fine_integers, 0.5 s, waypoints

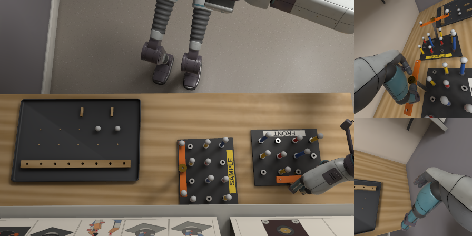R 734 -474 317, 0 0 -100, 98 -20 0, 119, tips 21 -14 152, 30 130 154, 6 130 155. L 660 586 152, -2 0 -100, -78 63 1, 20, tips 24 -29 132, 25 -84 135, 9 -54 85. Camera 854 237 1154, -26 -7 -96, -29 96 0
73388,-47379,31687,24325,19838,35,11900,2129,-1358,15191,2994,12959,15360,574,13028,15451,65996,58642,15232,13518,-28157,-82,1952,2356,-2928,13231,2548,-8400,13497,872,-5440,8458

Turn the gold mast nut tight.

73483,-47358,31626,24321,19842,21,11900,2125,-1353,15192,2996,12954,15362,572,13023,15453,65703,58918,15084,24100,-19959,-35,1734,2456,-3128,13331,2535,-8478,13478,871,-5466,9266
